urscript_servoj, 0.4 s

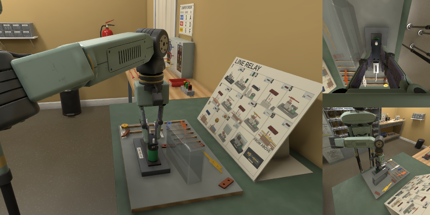R joints 51 110 -77 114 -66 93 139, 641 73 958, 0 1 -100, -96 -29 0, 21. Torso joints 618. Base. Camera 696 -510 1266, -5 93 -37, 100 5 1
servoj([0.8979, 1.9208, -1.3371, 1.9869, -1.1567, 1.6244, 2.4216])
rq_move(210)
set_torso([0.618])
set_base([0.000, 0.000, 0.0000])

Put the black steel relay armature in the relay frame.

servoj([0.8967, 1.9154, -1.3472, 1.9935, -1.1658, 1.6159, 2.4248])
rq_move(230)
set_base([0.000, 0.000, 0.0001])
